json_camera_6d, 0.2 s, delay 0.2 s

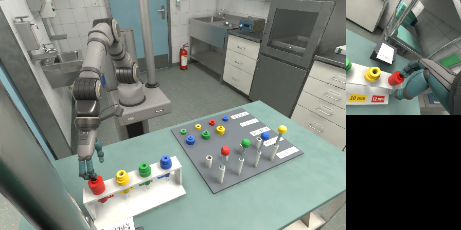R -214 148 525, 8 82 57, -10 57 -81, 43, tips 12 11 104, 18 66 105, 3 67 105. Base. Camera 595, -3 -82 -58
{"arm": {"position": [-0.214, 0.148, 0.525], "rotation": [0.992, -0.008, -0.124, -0.097, 0.575, -0.813], "gripper": 0.043, "thumb": [0.012, 0.011, 0.104], "index": [0.018, 0.066, 0.105], "middle": [0.003, 0.067, 0.105]}, "base": [0.000, 0.000, 0.000]}

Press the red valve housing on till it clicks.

{"arm": {"position": [-0.213, 0.153, 0.529], "rotation": [0.992, -0.008, -0.124, -0.097, 0.576, -0.812], "gripper": 0.043, "thumb": [0.013, 0.011, 0.104], "index": [0.018, 0.066, 0.105], "middle": [0.003, 0.067, 0.105]}, "base": [0.000, 0.000, 0.000]}
